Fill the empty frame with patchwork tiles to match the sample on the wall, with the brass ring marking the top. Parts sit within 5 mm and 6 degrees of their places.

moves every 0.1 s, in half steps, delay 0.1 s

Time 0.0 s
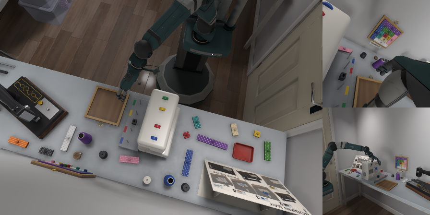C572 R474725343501600499430500428096t515488623i521606624m504606625e552662431

hold
Rm500498500
Ri498500500m500481499
Ri496500500m500456485
Ri495500500m501444462
Ri496500500m502457456
Rm502480467
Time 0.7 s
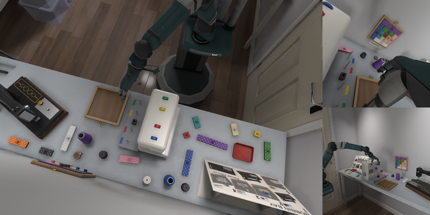C572 R474726343501600499430500428074t515488623i517605624m505549593e552662431

hold
Rm501498493
Rm500500495
R500498500m500500496
R500492500e500492500
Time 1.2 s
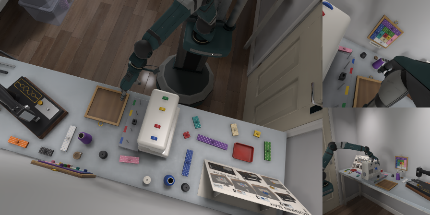C572 R474725343501600499430500428072t515488623i516605624m506544575e552662431

R500484500e500484500
R500478500e500476500
R500472500e500470500
R500464500e500462500
R500456500e500458500
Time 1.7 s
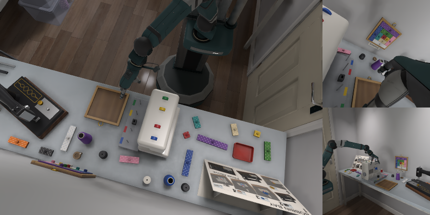C572 R474719343501600499430500428072t515488623i516605624m506544574e552655431

R500450500e500456500
R500448500e500456502
R500450500e500456500
R500452500e500456500
R500456500e500456500
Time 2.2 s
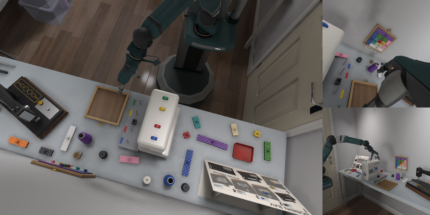C572 R474706344501600499430500428072t515488623i516605624m506544574e552644431

R500456500e500456500
R500456500e500458500
R500458500e500458500
R500458500e500458500
R500460500e500458500
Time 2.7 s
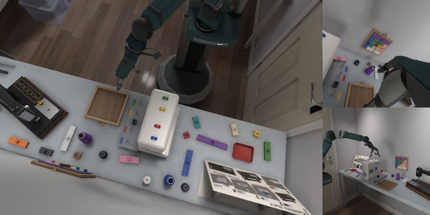C572 R474694344501600499430500428072t515488623i516605624m506544574e552632431

R500460500e500458500
R500458500e500458500
R500456500e500458500
R500458500e500458500
R500460500e500458500
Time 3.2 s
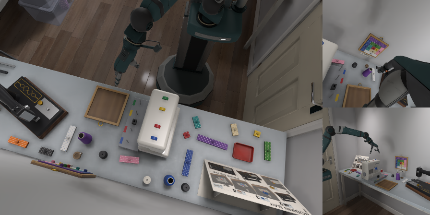C572 R474683344501600499430500428072t515488623i516605624m506544574e552621431

R500458500e500458500
R500458500e500458500
R500458500e500458500
R500460500e500458500
R500458500e500458500
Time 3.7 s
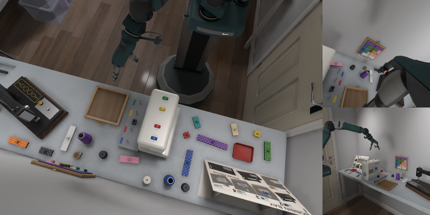C572 R474672343501600499430500428072t515488623i516605624m506544574e552610431

R500458500e500458500
R500456500e500458500
R500460500e500458500
R500456500e500458500
R500460500e500458500
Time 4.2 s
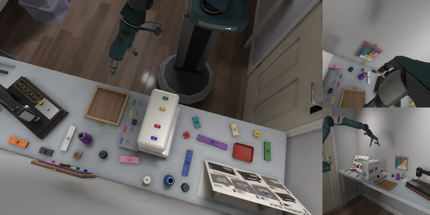C572 R474661343501600499430500428072t515488623i516605624m506544574e552599431

R500458500e500458500
R500458500e500458500
R500456500e500458500
R500456500e500458500
R500458500e500458500
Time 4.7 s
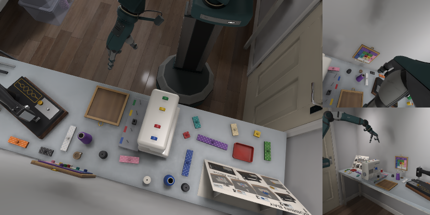C572 R474650343501600499430500428072t515488623i516605624m506544574e552588431

R500460500e500458500
R500462500e500458500
R500466500e500458500
R500472500e500462498
R500480500e500472500
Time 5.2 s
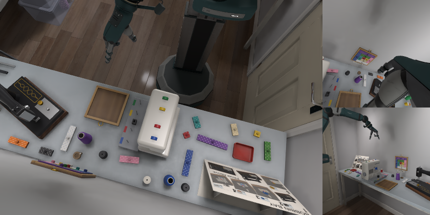C572 R474640343500600499430500428072t515488623i516605624m506544574e552577431

R500488500e500486500
hold
hold
R498500502t500501501i500498501
R497512513498504500500t500512501i500483501
R493526524496508499500i500484501
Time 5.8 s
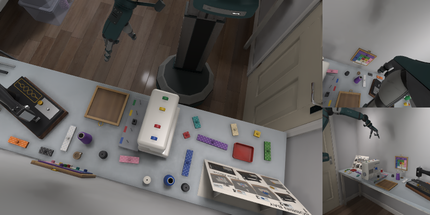C572 R474639344500600499430500428071t515488623i516604624m506544574e552575431

R491534531491516498500t500512501i500487500
R490538535487522497500t500508500i499489500
R490538535485526495500t500506498i500487500
R490538537482528494500t500509499i500487500
R491536535478530495500t500510500i500488500
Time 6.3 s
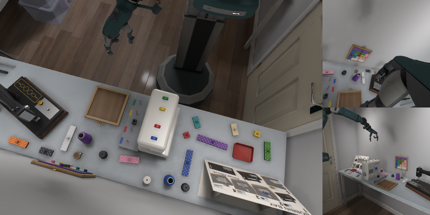C572 R472649352503599488419495442042t515504624i515580625m506544574e554573436

R491536533478530495500t500512500i500489500
R491534533478528495500t500512500i500495500
R491534531478528495500t500510500i500495500
R493534530476528493500t500510500
R493532530476528493500t500502500i500494499
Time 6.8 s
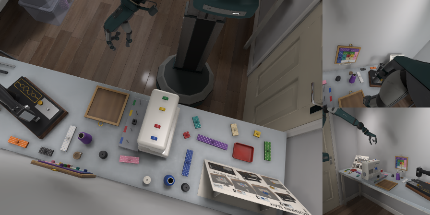C572 R470658359502595468406491467021t515520624i515568626m506544574e555572439

R493532530476528493500t501514497i502483495m500500498
R493534530474526494500t500503499i500496499m499500500
R493536530474526496500t501514497i502490497m500500498
R493536530474526494500t499497502i498510503m500500501
R493538532474526494500t499497501i499509502
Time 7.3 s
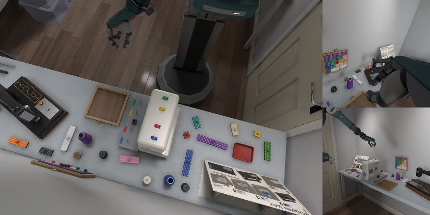C572 R468667366496584446401491493003t516532623i517557623m506544573e553572440

R491540533474524494500t499494502
R491542535474524496500
R492544537476522495500
R492546537479520497500
R491548535483518496500
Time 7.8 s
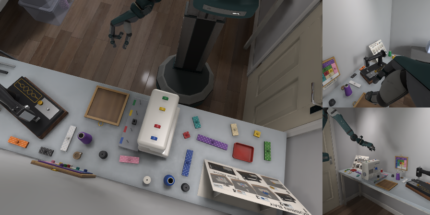C572 R466677374487570430401498516013t515527625i515567625m506544574e547575438

R492548528491512498500
R494542520
R497528513500502500500
hold
hold
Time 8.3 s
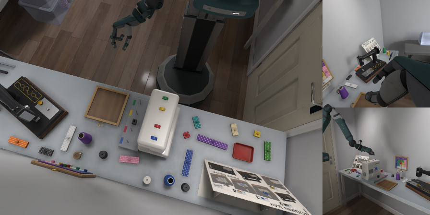C572 R465687379483566427403500523014t515527625i515567625m506544574e541578436

hold
hold
hold
B502500505
B505500513
R500500498 B509500523
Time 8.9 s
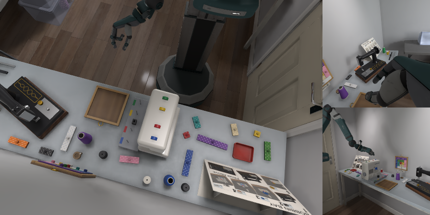C572 R465686378483566427403500523014t515527625i515567625m506544574e541578435

R501500496 B512500531
B516501540
B519501549
B522501556
R502500498 B524501562
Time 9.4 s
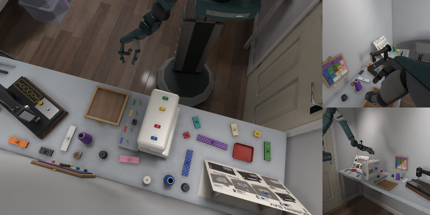C572 R479686354494566425400500509014t515527625i515567625m506544574e547578420

B527502569
B529502575
B531502577
B532502580
R502500500 B532503583
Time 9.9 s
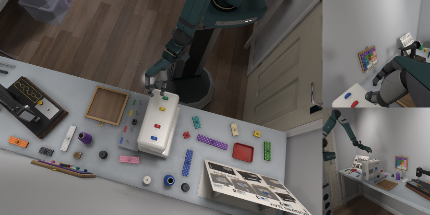C572 R513686317513566426402500482014t515527625i515567625m506544574e562578397

R502500500 B533503585
B533503584
B533503582
B532503580
B531502576
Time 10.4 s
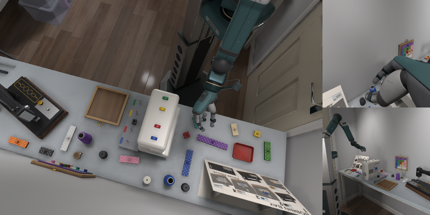C572 R564687286535566434412500453014t515527625i515567625m506544574e586578378

B529502573
B526502568
B524502563
B522502555
R498500500 B519501548
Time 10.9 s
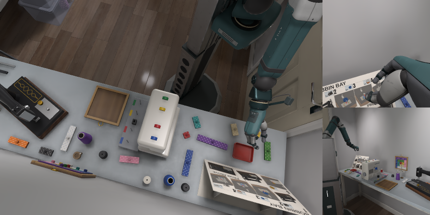C572 R611686274551566445427500432014t515527625i515567625m506544574e608578368

B516501539
B513501531
B509501522
B504501513
R496498501
